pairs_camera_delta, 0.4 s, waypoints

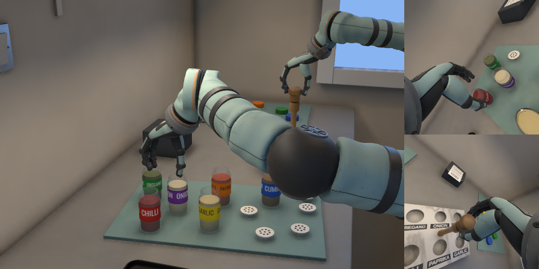R 254 -121 1288, 1 94 35, -79 -21 58, 37, tips 12 14 105, 20 64 105, 6 65 106. L -74 67 955, 1 94 35, 84 18 -51, 55, tips 12 -5 104, 20 -73 106, 5 -73 105. Base. Camera 530, -1 -94 -35

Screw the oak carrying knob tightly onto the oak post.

R: position x=+0 y=-1 z=+2 rotation rx=-0.7 ry=-48.3 rz=-17.8 grip=+1 thumb thumb_x=+0 thumb_y=+0 thumb_z=+0 index index_x=+0 index_y=+1 index_z=+0 middle middle_x=+0 middle_y=+0 middle_z=+0 | L: position x=+0 y=+0 z=+0 rotation rx=-0.4 ry=+0.0 rz=-0.1 grip=-1 thumb thumb_x=+0 thumb_y=+0 thumb_z=+1 index index_x=+0 index_y=+1 index_z=+0 middle middle_x=+0 middle_y=+0 middle_z=+0 | base forward=+0 left=+1 turn_left=+0.0
